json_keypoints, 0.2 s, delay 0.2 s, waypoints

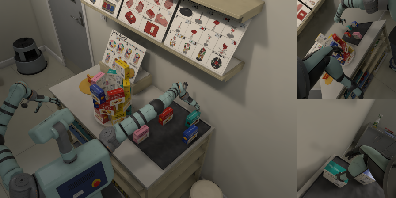R 81 -883 178, 7 -38 -92, -99 -14 -2, 61, tips 13 2 104, 18 76 106, 3 76 105. L 460 -48 360, -4 -1 -100, 20 98 -2, 81, tips 13 27 93, 18 -105 94, 4 -105 95. Base. Camera -692 118 1417, 57 -44 -69, -61 -79 1
{"right": {"points": [72.7, -837.0, 288.3, 121.0, -877.1, 178.3, 41.0, -888.5, 177.1], "thumb": [12.9, 2.5, 104.5], "index": [18.0, 75.6, 105.5], "middle": [3.2, 76.0, 105.3]}, "left": {"points": [464.9, -46.8, 479.6, 470.6, 1.1, 358.8, 450.0, -97.3, 360.6], "thumb": [12.6, 27.0, 93.1], "index": [17.8, -105.1, 93.9], "middle": [3.9, -105.5, 94.9]}, "base": [0.0, 0.0, 0.000]}

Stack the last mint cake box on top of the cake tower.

{"right": {"points": [69.2, -840.7, 256.4, 114.4, -884.7, 146.6, 33.5, -892.9, 146.7], "thumb": [13.0, 2.8, 104.5], "index": [18.1, 75.6, 105.5], "middle": [3.2, 75.3, 105.4]}, "left": {"points": [465.5, -46.3, 479.4, 471.1, 1.7, 358.6, 450.5, -96.8, 360.4], "thumb": [12.5, 27.0, 93.1], "index": [18.2, -104.8, 93.9], "middle": [3.9, -106.2, 94.4]}, "base": [-0.3, -0.1, 0.001]}
